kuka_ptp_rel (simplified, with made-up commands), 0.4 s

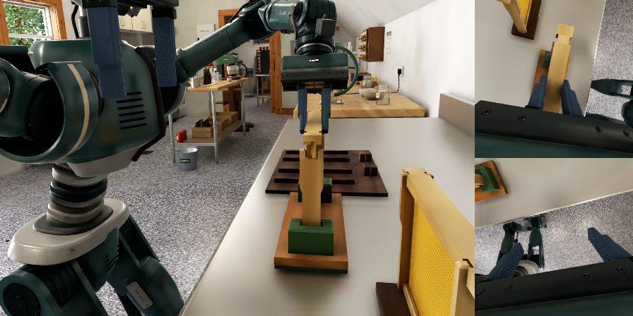R joints 163 72 -124 113 -56 116 -137, 298 -353 1206, -1 0 -100, -1 -100 0, 110. L joints 119 17 -107 88 -49 57 -29, 459 -66 1107, 1 -49 -87, -100 0 -1, 24. Torso joints 394. Base. Camera 478 -732 1224, -22 94 -25, 98 21 -4

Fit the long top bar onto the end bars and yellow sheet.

L: PTP_REL {A1 -0.21, A2 -0.09, A3 -0.18, A4 0.32, A5 -0.28, A6 -0.48, A7 0.23}
L: GRIP(14.3)
